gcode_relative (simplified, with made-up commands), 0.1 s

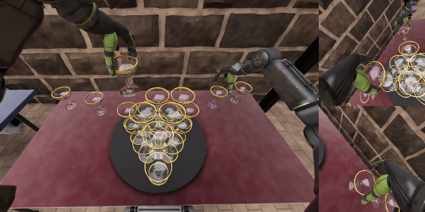R 616 -330 133, 0 0 -100, 93 36 0, 96, tips 15 -12 123, 24 106 124, 6 106 126, -10 40 66, -21 39 60. L 446 109 355, 0 -1 -100, -91 41 -1, 80, tips 14 1 124, 25 -94 125, 6 -94 125, -10 -43 56, -22 -41 50. Base. Head 0 48. Camera 101 -1 546, 67 0 -74, 0 -100 0

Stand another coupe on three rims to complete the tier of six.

T1 G91 G1 X-0.1 Y-0.1 Z-4.0
T2 G91 G1 X0.9 Y0.0 Z-17.9 A0.0 B0.0 C0.0 S64.9
